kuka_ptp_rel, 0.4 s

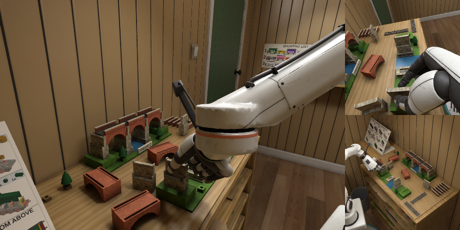R joints -65 8 112 -75 93 158, 454 340 110, 67 19 -72, 10 -98 -17, 6, tips 18 47 176, 22 86 178, 10 64 92, -15 60 81, -32 58 74. Torso joints 423. Base. Camera 72 667 417, 74 -59 -32, -62 -79 2

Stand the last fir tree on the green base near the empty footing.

PTP_REL {A1 -0.03, A2 -1.15, A3 -1.04, A4 -0.49, A5 1.97, A6 -2.44}
GRIP(7.6)
SET_thumb({thumb_x 0.9, thumb_y -0.1, thumb_z 0.0})
SET_index({index_x 0.2, index_y 1.4, index_z 0.6})
SET_middle({middle_x -1.0, middle_y -1.4, middle_z 6.6})
SET_ring({ring_x 0.2, ring_y -1.7, ring_z 7.7})
SET_little({little_x 0.5, little_y -1.5, little_z 6.6})
